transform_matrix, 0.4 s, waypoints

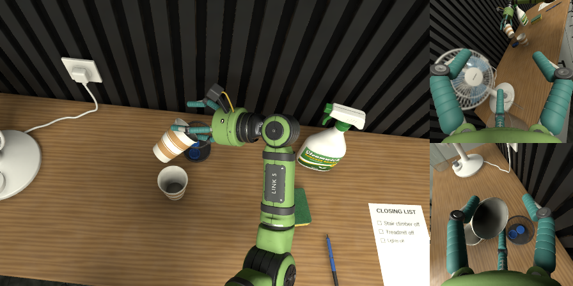R 424 -524 197, 78 45 -45, 61 -73 33, 78. L 505 96 312, -16 -98 -7, -96 17 -21, 102. Camera 103 -309 849, 33 -32 -89, -63 -77 4
right matrix: 0.180 0.605 0.776 0.424 0.523 -0.726 0.446 -0.524 0.833 0.326 -0.447 0.197; gripper: 0.078
left matrix: -0.223 -0.961 -0.161 0.505 -0.032 0.172 -0.985 0.096 0.974 -0.215 -0.069 0.312; gripper: 0.102

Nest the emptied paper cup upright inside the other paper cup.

right matrix: 0.085 0.681 0.727 0.415 0.877 -0.398 0.270 -0.496 0.473 0.614 -0.631 0.219; gripper: 0.076
left matrix: -0.224 -0.961 -0.160 0.505 -0.032 0.171 -0.985 0.096 0.974 -0.215 -0.069 0.312
